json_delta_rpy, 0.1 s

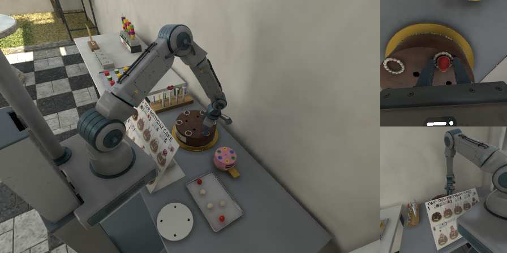R 552 -68 111, -4 14 -99, -96 -27 1, 34. Base. Camera -86 -489 882, 54 46 -70, 69 -72 6

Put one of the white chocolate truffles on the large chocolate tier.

{"arm": {"position": {"x": -1.3, "y": -1.7, "z": 9.6}}}
